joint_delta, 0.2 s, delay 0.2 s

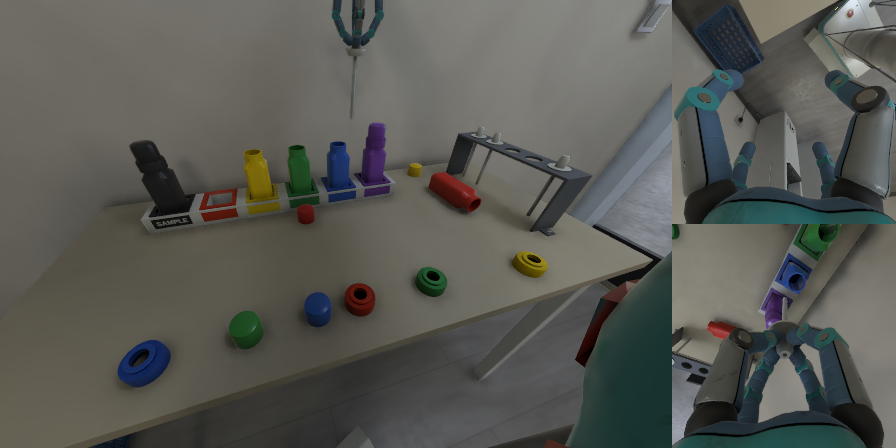R joints 80 54 -49 51 77 -107 47, 585 -418 362, 1 -1 -100, 82 -57 1, 12, tips 0 -11 122, 13 0 121, 0 14 122, -12 0 121. L joints 94 89 -85 128 -74 82 -34, 350 327 325, -1 1 -100, 0 -100 -1, 100, tips 0 57 123, 57 0 123, 0 -57 123, -57 0 123. Torso joints 501. Base. Head -36 38. Camera 147 -50 347, 64 -46 -62, -59 -81 0

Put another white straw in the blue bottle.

R492437489438473548492488t500509495i489500494m500487493r512500493 L500501500500501500499501t500500500i500500499m500500499r500500499 E500499
